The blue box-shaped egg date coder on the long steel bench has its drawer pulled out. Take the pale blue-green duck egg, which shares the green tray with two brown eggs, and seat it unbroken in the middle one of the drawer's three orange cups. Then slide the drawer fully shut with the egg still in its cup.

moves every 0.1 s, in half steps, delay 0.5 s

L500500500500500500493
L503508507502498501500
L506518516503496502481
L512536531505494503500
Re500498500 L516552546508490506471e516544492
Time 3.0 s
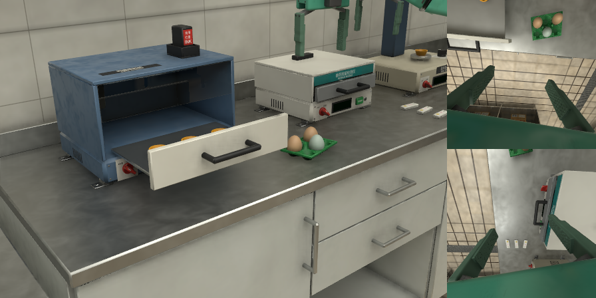C522 R611561630495600499420496560104e695522589 L555557542499600501589500545104e633531502

L520568558510484510500
L522574565515480513475
L521576570518476513500
Re500498500 L520578568519474514488e533538472
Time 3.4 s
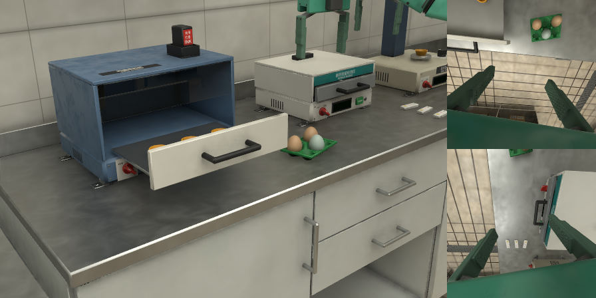C522 R611561630495600499420496560104e695522589 L556561545498600503588501548096e634536502

L521580567518476516500
L521580564518476516500
L516580563518476513500
L513582561516478512500
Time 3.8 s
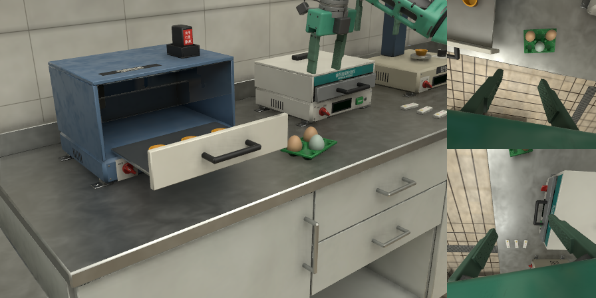C522 R611561630495600499420496560104e695522589 L560576559488599511580503559062e638548499

L513584554515482510500
L509580543511488508500
L503566530506492505500
L498548516
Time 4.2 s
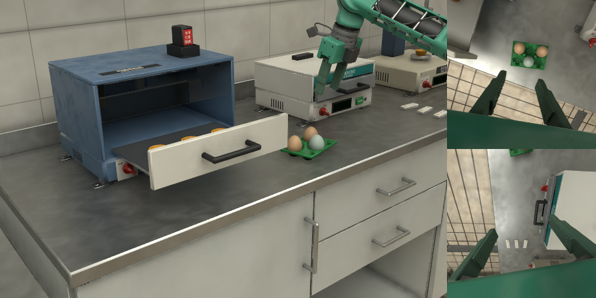C522 R611561630495600499420496560104e695521589 L564593573475595520568502573057e643553493

L498528506
L498512499
hold
hold
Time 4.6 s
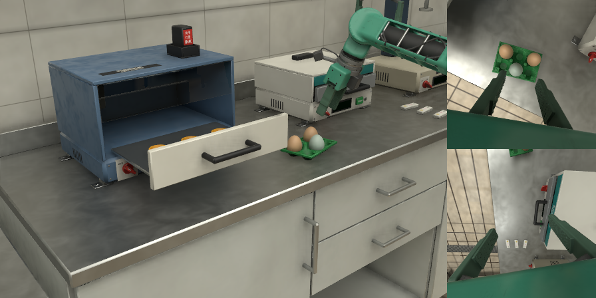C522 R611561630495600499420496560104e695522589 L566609582468591525561500579057e643556491

L498502499499500502496
L495512494499502502500
L488526489500504500494
L482544487498504499500
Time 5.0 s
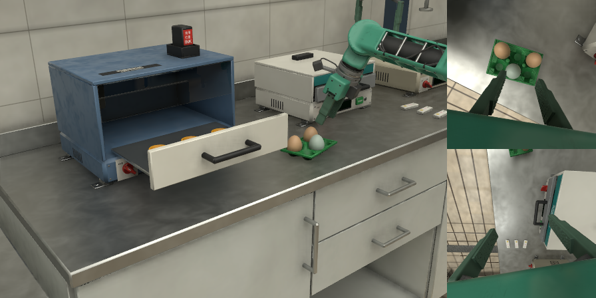C522 R611561630495600499420496560104e695522589 L566613583468591525560499580057e643557491

L479556492498504499500
L477558501500504500500
L481552506
L485538507
L491526506
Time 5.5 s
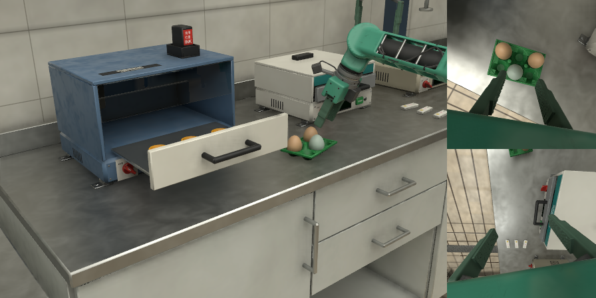C522 R611561630495600499420496560104e695522589 L564617582468591525562500579057e643557492

L495514504
hold
hold
L500498500499500502487
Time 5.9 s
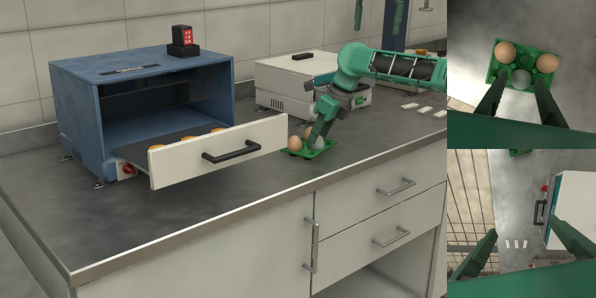C522 R611561630495600499420496560104e695522589 L560628582469591525563500577051e641559495

hold
L502500501500500500500
hold
hold
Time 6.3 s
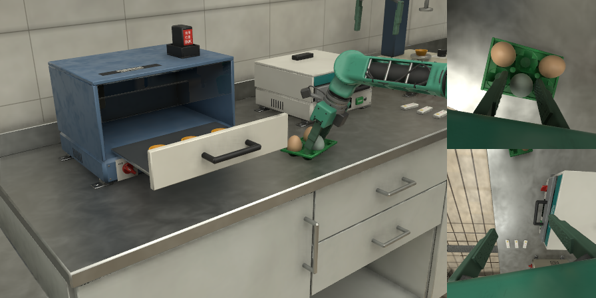C522 R611561630495600499420496560104e695522589 L559631583469591526563500577051e640559495

hold
hold
L500500500500500500496
hold
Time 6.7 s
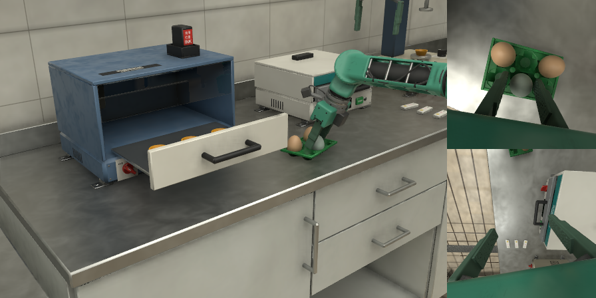C522 R611561630495600499420496560104e695522589 L559631583468591525563501577042e640559495

hold
hold
hold
hold
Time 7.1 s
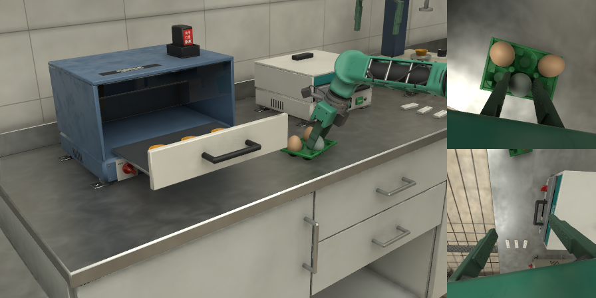C522 R611561630495600499420496560104e695522589 L559631583468591525563501577041e640559495

hold
L498486499
L497470498
L491448496
L483432493
L463416486500498500500
L443416476500496500500
L426430469502494501500
L414444465502494501500
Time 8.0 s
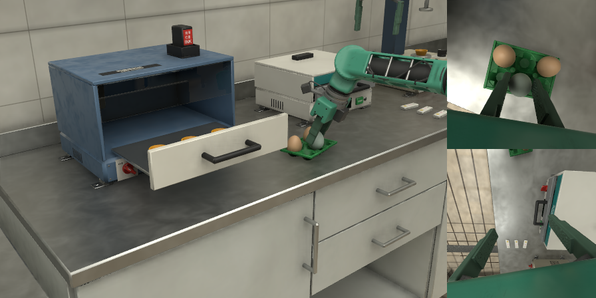C522 R611561630495600499420496560104e695522589 L559625582468591525563501577041e641558495

L406460462500492503500
L399470459500492503500
L398482457500492503500
L397488455500492503500
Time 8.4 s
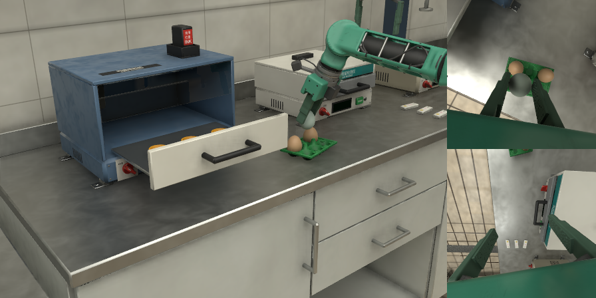C522 R611561630495600499420496560104e695522589 L547608578467591525562500579041e638557498

L397494455500490503500
L400494458500490503500
L397496458502492501500
L397498458502492501500
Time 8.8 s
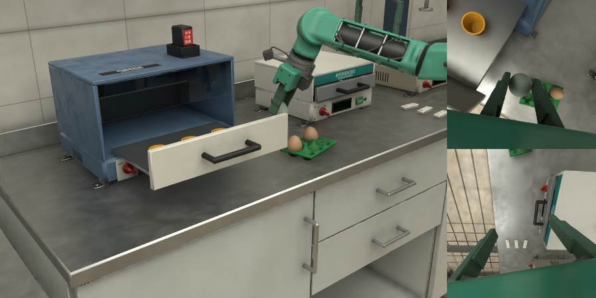C522 R611561630495600499420496560104e695522589 L527602569465590524557500582041e629556505

L398500457500492503500
L400502458500492503500
L406508460500494503500
L415512464500496503500
